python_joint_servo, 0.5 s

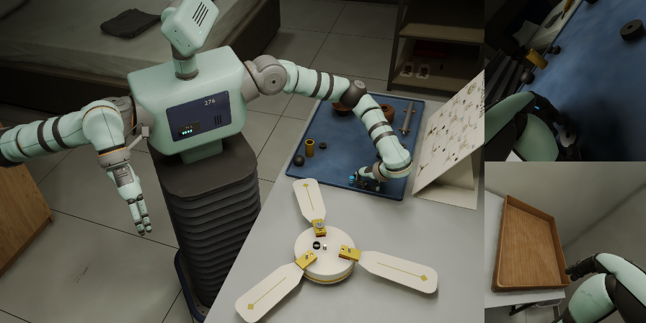R joints 103 83 -61 113 121 -104 89, 471 -239 1231, 0 0 -100, 100 0 0, 81, tips 13 -10 103, 18 89 104, 3 90 105. L joints 14 67 -20 86 141 -139 -93, 293 466 807, 0 0 -100, 91 42 0, 19, tips 14 -18 90, 14 -61 91, 5 -37 63. Torso joints 267. Base. Camera 1167 -215 1938, -71 21 -67, 37 92 -10
right.servo_j([1.798, 1.451, -1.062, 1.979, 2.106, -1.822, 1.546])
right.gripper.move(0.081)
right.move_thumb(0.013, -0.010, 0.103)
right.move_index(0.018, 0.089, 0.104)
right.move_middle(0.003, 0.090, 0.105)
left.servo_j([0.237, 1.162, -0.351, 1.503, 2.455, -2.420, -1.617])
left.gripper.move(0.019)
left.move_thumb(0.014, -0.018, 0.090)
left.move_index(0.014, -0.061, 0.091)
left.move_middle(0.005, -0.037, 0.063)
torso.move(0.267)
base.move(0.000, 0.000, 0.000)

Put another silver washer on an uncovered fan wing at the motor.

left.servo_j([0.233, 1.151, -0.348, 1.495, 2.439, -2.417, -1.626])
left.gripper.move(0.010)
left.move_thumb(0.014, -0.022, 0.090)
left.move_index(0.014, -0.053, 0.091)
